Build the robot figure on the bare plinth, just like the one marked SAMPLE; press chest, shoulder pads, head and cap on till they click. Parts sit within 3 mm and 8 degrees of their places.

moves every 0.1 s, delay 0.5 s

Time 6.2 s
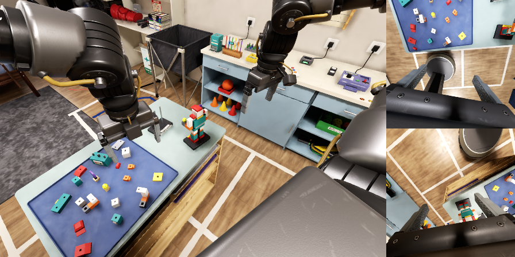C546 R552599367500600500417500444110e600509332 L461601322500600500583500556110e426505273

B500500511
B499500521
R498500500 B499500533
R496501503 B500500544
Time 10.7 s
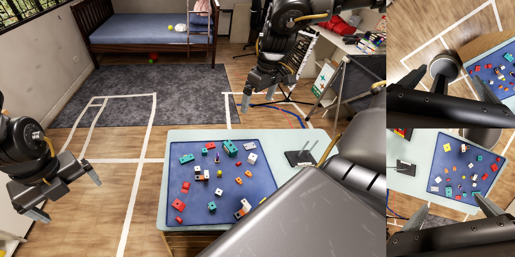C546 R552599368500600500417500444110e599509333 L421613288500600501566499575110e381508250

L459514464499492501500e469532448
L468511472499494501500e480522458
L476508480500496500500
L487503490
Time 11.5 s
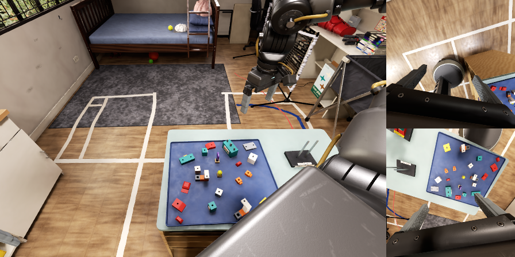C546 R552599368500600500417500444110e599509333 L385625257501600500547500588110e352529212

hold
R501500500
R503500501500501501500
R506500502500501502500
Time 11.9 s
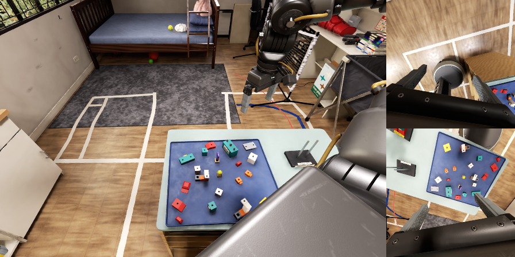C546 R552599368500600500417500444110e599509333 L383626255501600500547499588110e351529210

R509500502500501502500e510503495
R511501502501502503500e512503493
R512501502501502504500e515505491
R513502502500502504500e518509491
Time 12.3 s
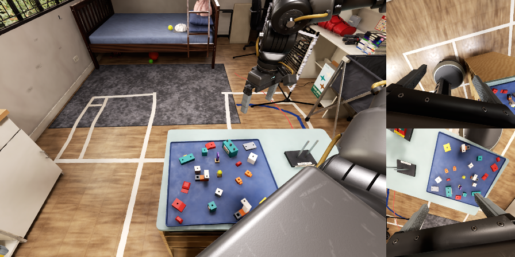C546 R552599368499600500417500445110e600509333 L383626255501600500547499589110e351529210

R515503503500502505500e519512490
R515506503500502506500e520514489
R515508502500502507500e521517489
R514510501500502507500e522520489
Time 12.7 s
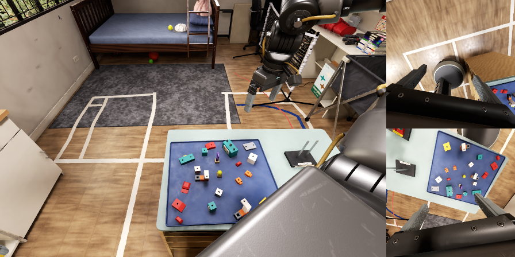C546 R557600369494600501416496447110e605511330 L383626255501600500547499588110e351530210

R512512501500501508500e522523490
R509515500500500509500e521526490
R506518501500499509500e518529493
R501521500499498510500e516533495
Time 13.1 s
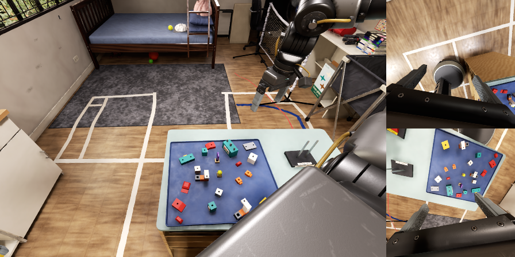C546 R562601370487599501415489449110e613517326 L383626255501600500547499589110e351529210

R496522500499497510500e514535497
R490523500500496511500e511538499
R484525500500494511500e506538503
R478525500500492511500e502541507
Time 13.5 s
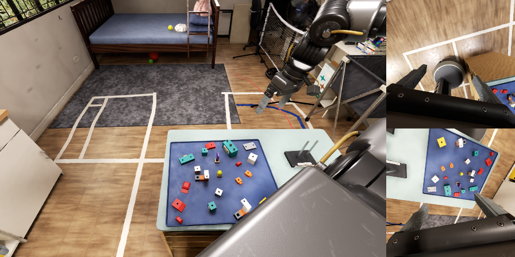C546 R566608370473596501417477449110e621528322 L383626255501600500547499589110e351530210

R472525501500491510500e496540512
R465522502501489511500
R461521502502488510500e487534517
R455517502503486509500e482533520
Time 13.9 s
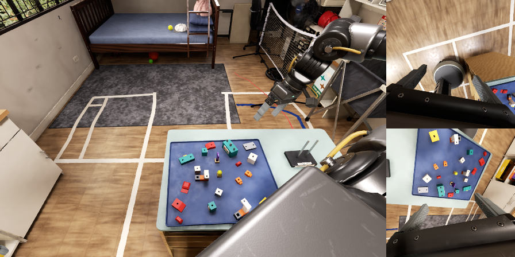C546 R562617370460592498424466444110e626543322 L383626255501600500547499588110e351529210

R451514502504485508500e477526524
R448509503505483508500e472519528
R446505503506482507500e468514529
R449503504506483505500e466508528
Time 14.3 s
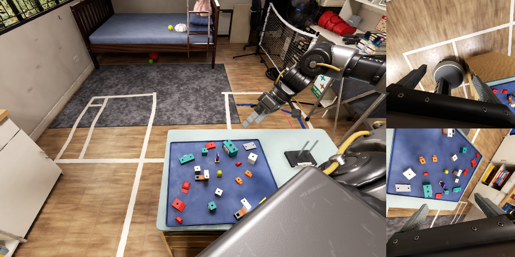C546 R549627371448585492439456434110e623558327 L383626255501600500547499589110e351530210

R451501507507485502500e463503528
R455500512507489499500e461495528
R460500516506493496500e459491527
R465499520506496493500e458483525
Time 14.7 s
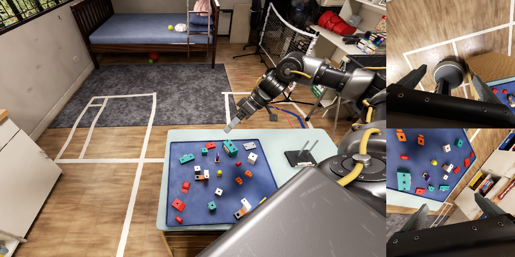C546 R527631372441579483464456418110e612567337 L383626255501600500547499589110e351529210

R470496524508497491500e458478521
R475493526510497490500e459473519
R481494523510495488500e458470517
R491499517510491485500e458470513
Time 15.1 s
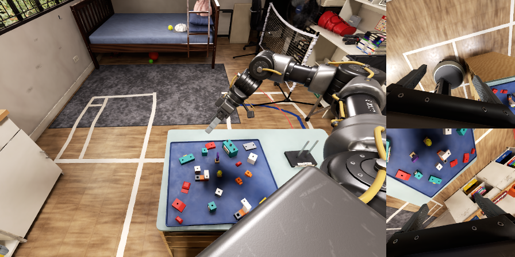C546 R511631376445581481475463410110e596566349 L383626255500600500547499589110e351529210

R500504510509486483500e459471510
R510509504507483481500e459475507
R516508503506482480500e459476505
R520504505506483480500e462476502
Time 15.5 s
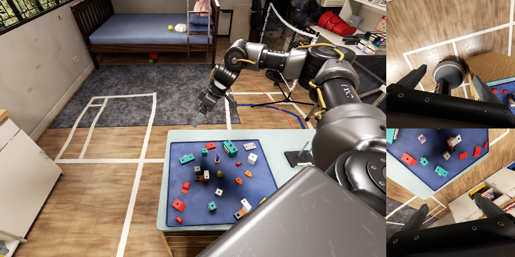C546 R500629386457590489476477406110e579556357 L383626255501600500547499589110e351530210

R521498508506484480500e465478500
R522493510505486481500e467478498
R521489511504488483500e471480497
R520486512504490485500e475481496
